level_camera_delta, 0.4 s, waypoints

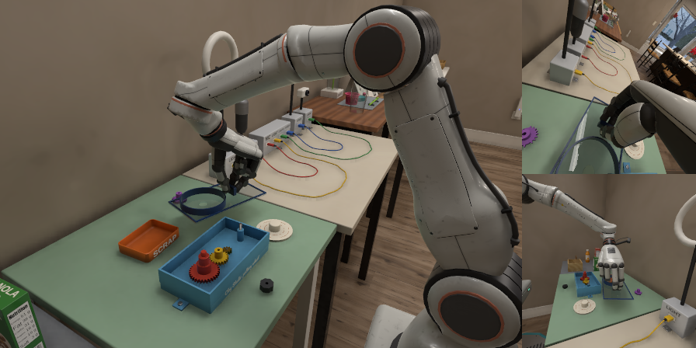R -65 437 838, -6 100 7, 75 0 66, 6, tips 21 51 176, 34 78 179, 8 78 178, -14 60 80, -31 60 72. Camera 527, 2 43 90, 100 -4 0

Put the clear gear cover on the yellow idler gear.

R503440440499486501494t504531488i497484494m500486493r500501500l501500500
